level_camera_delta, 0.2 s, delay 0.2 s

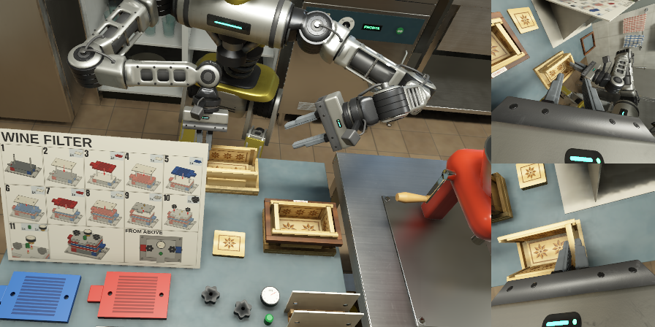R -18 802 708, 0 88 -47, -100 0 0, 9. L 181 626 632, -78 61 11, -48 -71 52, 36. Base. Camera 883, 9 76 65, 99 -12 0

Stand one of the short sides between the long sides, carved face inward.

R500511500500500500491 B500500500
